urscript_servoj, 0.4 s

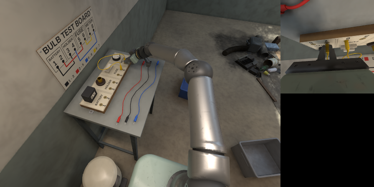R joints -7 74 49 56 -1 35 -69, 664 489 876, 7 76 -64, -100 9 0, 11. Torso joints 503. Camera 2 172 1504, 55 18 -81, 31 -95 0
servoj([-0.1300, 1.2941, 0.8488, 0.9806, -0.0087, 0.6081, -1.2107])
rq_move(229)
set_torso([0.503])

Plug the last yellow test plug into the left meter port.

servoj([-0.1607, 1.2787, 0.8100, 0.9561, -0.0183, 0.6370, -1.1711])
rq_move(203)
